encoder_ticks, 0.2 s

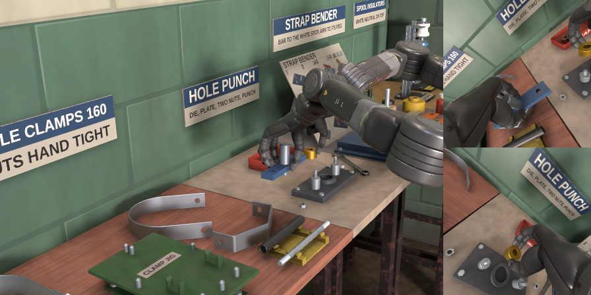R joints 117 19 -97 93 -110 86 -93, 575 -39 113, 0 0 -100, 97 -23 0, 29, tips 15 26 124, 24 70 125, 6 70 125, -10 43 56, -22 42 51. L joints 122 48 -98 97 84 -67 38, 579 196 153, 0 0 -100, -97 25 0, 25, tips 16 -28 124, 20 -68 125, 4 -68 125, -12 -67 121, -28 -66 109. Torso joints 191. Base. Camera 247 1334 606, 37 -87 -33, -92 -38 -4
3378,2267,947,3102,794,3029,995,29,15,26,124,24,70,125,6,70,125,-10,43,56,-22,42,51,3436,2591,935,3157,3009,1282,2485,25,16,-28,124,20,-68,125,4,-68,125,-12,-67,121,-28,-66,109,191,0,0,2048

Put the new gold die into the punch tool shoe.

3382,2300,945,3194,794,3057,1052,14,17,43,119,23,59,123,6,62,122,-10,44,56,-21,42,51,3438,2590,937,3155,3011,1279,2483,10,15,-55,114,20,-51,120,5,-61,123,-12,-62,119,-28,-66,109,192,0,0,2048
